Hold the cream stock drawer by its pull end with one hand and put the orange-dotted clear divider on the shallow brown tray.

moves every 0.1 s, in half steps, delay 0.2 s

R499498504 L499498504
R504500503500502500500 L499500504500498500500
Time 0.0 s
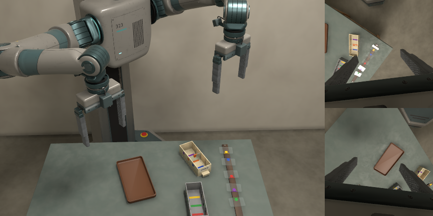C537 R449698472500600500574500567128e371646505 L553685522500600500574500567128e556631607

R509502504502506498491 L496502501500496500493
R523508506506514499500 L492508497500492502500
R537514507513524498491 L489514494500488502486
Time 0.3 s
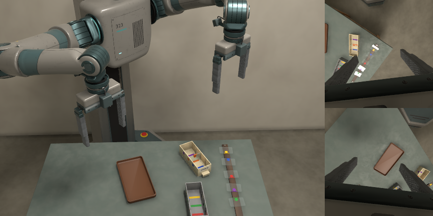C537 R449698472500600500574500567128e371646505 L553685522500600500574500567128e556631607

R550522507517532497500 L486522489499482504500
R560526507519538495492 L480530484501476504490
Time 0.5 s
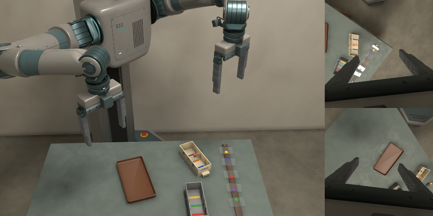C537 R451699472501600502577498564109e374646504 L553686522500600500572500569112e556631606

R566530508519542495500 L477534480501470506500
R570530508521542496492 L471538479501468506491
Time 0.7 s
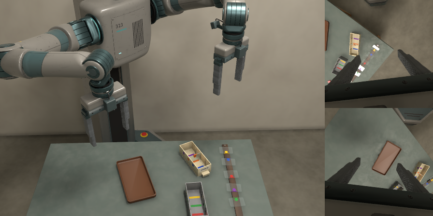C537 R455701473502600507582495556102e378646503 L551688521499600500569501573102e555633605

R569530510521544496500 L472538477501466506500
R572530509521544496491 L472540477501466506491
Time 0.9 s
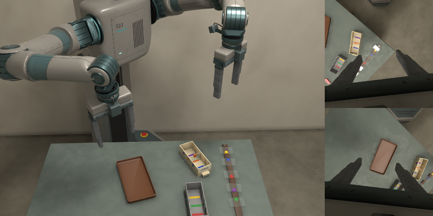C537 R460703473504599512588491546094e382647501 L550691519497600501562501578093e553635603

R572530509521544496500e557514488 L472540477501466504500
R572530507521544494492e555516487 L470540476499466504490
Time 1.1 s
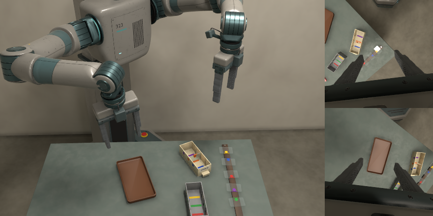C537 R466706473507598518593487534084e386648500 L547694517495600501554502584084e552637601

R572530507521544494500e553518489 L470542476499466506500
R572530507521544494491 L472540477499464506491
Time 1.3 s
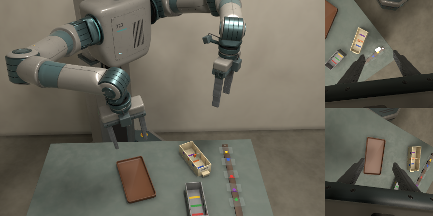C537 R471709474510597523596485521077e391649499 L545698514494600501546502589074e550639599

R572530507521544496500 L472540477501464506500
R572528507521544496492 L472540477501466506490
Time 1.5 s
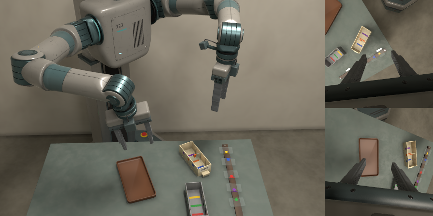C537 R477711474515595527598482508067e394651499 L543701512492600500537503593065e549641597

R574528507521544494500 L470540476501466506500
R572528505521544494491 L472540475499466506491
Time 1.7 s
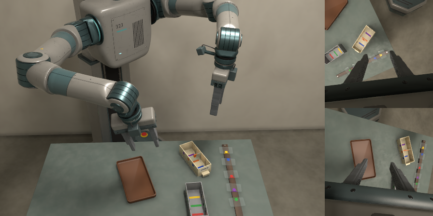C537 R483714474519593531598481495059e398653498 L540705510491600500527503596055e548644596

R572528505521544494500 L472540477499466506500
R572528505521544496492 L472540477501466506490
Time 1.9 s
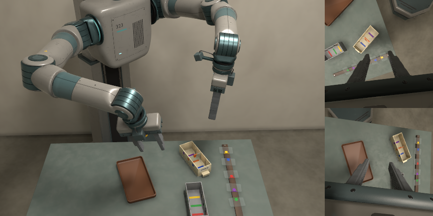C537 R489717475525591534596481482050e400655497 L538708508489599499518503598046e546646594

R574530505521546496500 L472538477501466506500
R575528503521546496491 L470540476501464506491
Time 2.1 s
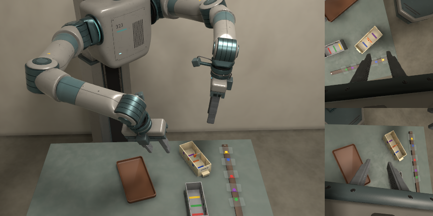C537 R493718475529589536594481472051e402656497 L536711506488599498511503599047e545647593

R573530503521546494500e536532494 L470540474499466506500
R573528501521544494493e535526498 L472540475499464506494
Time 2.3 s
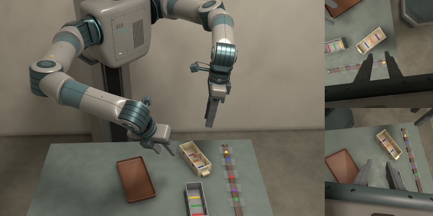C537 R501722475536586537588482456033e406660496 L534715503486599497499503600027e542651591

R573530503521544494500e533530498 L474544477501466506500
R572530505521544494497 L473548481501466506500
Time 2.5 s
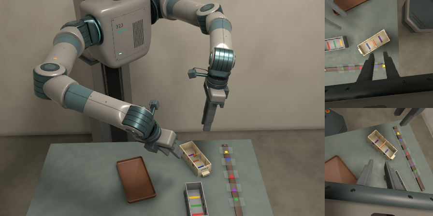C537 R507724475541583538582485445026e408662496 L531718500485599496489503599021e541653589

R566534506521544494500 L478554484501468504500
R563538509521544494500 L479560490499470504500
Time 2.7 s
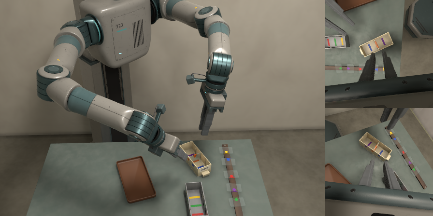C537 R513727475547580538574487434024e410664496 L529722498483598495479502598021e539656588

R554542514521542496500 L485556493499472504500
R548546515519540495500 L490552498499476504500
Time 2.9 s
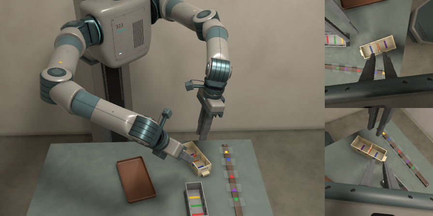C537 R518730475553577536565491425024e411666496 L527726497483598494471501596021e538659587

R536540515515532497500 L494540501499482504500
R527530511511526496500 L494528501500488502500
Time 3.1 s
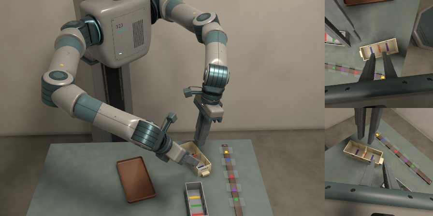C537 R523733476558574534556495417024e411669496 L526731496482598492463500593021e539661587

R515518509507516497500 L495516503
R507508507504508499500
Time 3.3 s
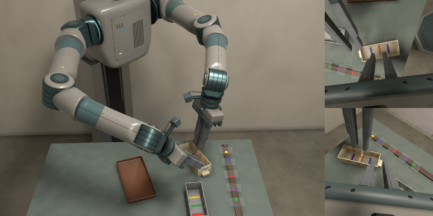C537 R526737477561572532548498412024e411671496 L526735495481598491458500591021e540663587

hold
hold
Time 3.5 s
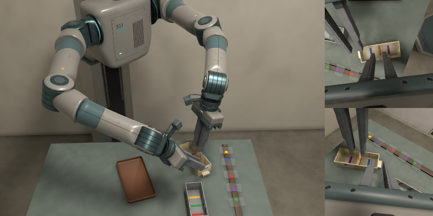C537 R527739477563571531544499410024e410672496 L525736495481598491457500590021e540663587

hold
hold
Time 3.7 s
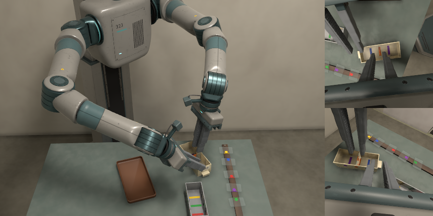C537 R527739477564571531544500410024e410672496 L525736495481598491457500590021e540663587

L499498506
R501494504 L499496508
R501494506 L500496510
hold
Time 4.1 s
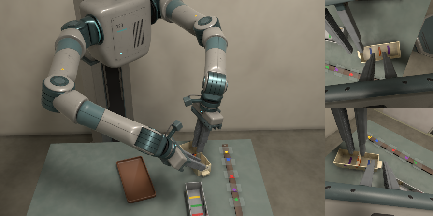C537 R527739477564571531544500410024e410672496 L525736495481598491457500590021e540663587

hold
hold
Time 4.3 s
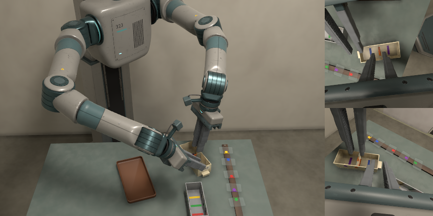C537 R527739478564571531544500410024e410671496 L525736496481598491457500590021e541663588

hold
R505506505
R513516508
R522528514
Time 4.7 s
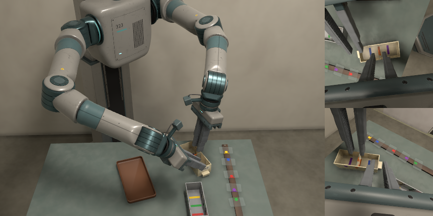C537 R527739478564571531544500410024e410672496 L525736496481598491457500590021e541663588

R527532517
R527532517
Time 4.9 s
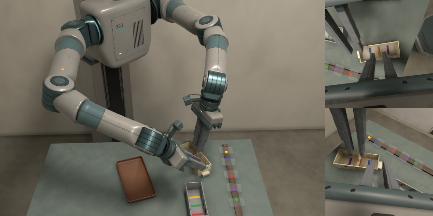C537 R528740478564571531544500410024e412673496 L525736496481598491457500590021e541663588

R524526514
R516516511
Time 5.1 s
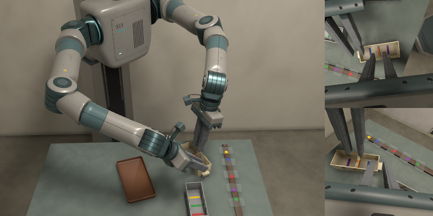C537 R531743479563571531544500410024e414674496 L525736496481598491457500590021e541663588

hold
hold
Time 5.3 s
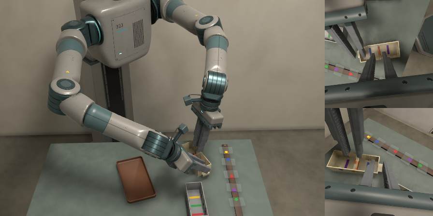C537 R533745480564571531544500410024e416676496 L525736496481598491457500590021e541663588

R499498504500502500476
hold
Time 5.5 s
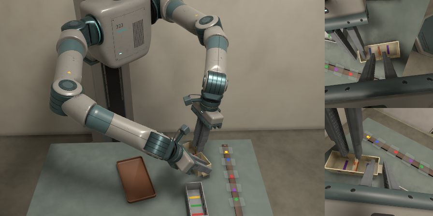C537 R533746480564571531544500410024e416676496 L525736496481598491457500590021e541663588

hold
hold
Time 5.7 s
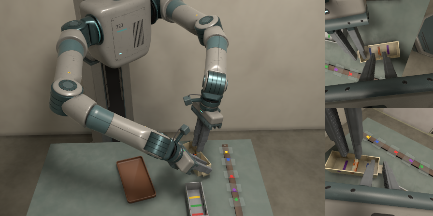C537 R533746481564571531543500410004e416676496 L525736496481598491457500590021e541663588

hold
hold
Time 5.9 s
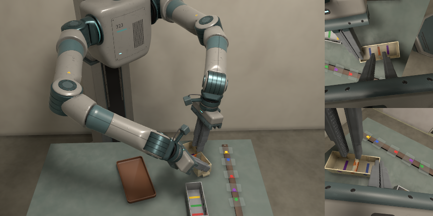C537 R533746481564571530543500410001e416676496 L525736496481598491457500590021e541663588

L495508503
L494522501
L492536499
L490542498
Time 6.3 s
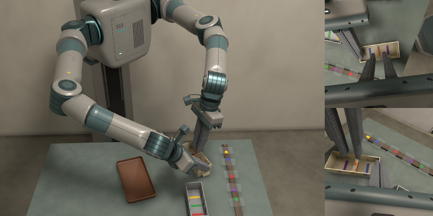C537 R533746481564571530543500410001e416676496 L525737496481598491457500590021e541664587

L490542498
L492536501
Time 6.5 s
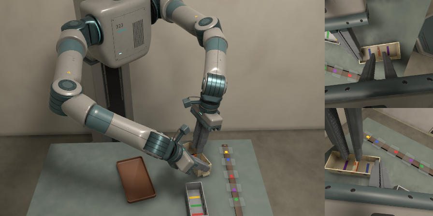C537 R533746481564571530543500410001e416676496 L525740495481598491457500590021e540666587

L495522503
L497510504
